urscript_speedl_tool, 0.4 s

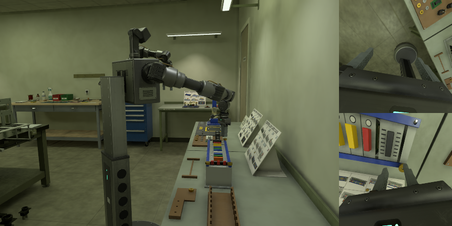R 381 432 1818, 1 100 0, -25 0 97, 39. L -20 128 2284, 0 100 0, 54 0 -84, 110. Base. Camera 605, 0 15 99, 100 2 0

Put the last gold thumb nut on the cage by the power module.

speedl(in_tool([0.164, -0.174, -0.005, -0.01, 0.01, -0.53]), a=5) # right
rq_move(164) # right
speedl(in_tool([0.000, 0.000, 0.000, 0.00, 0.00, 0.00]), a=5) # left
rq_move(0) # left
set_base([0.000, 0.000, 0.000])
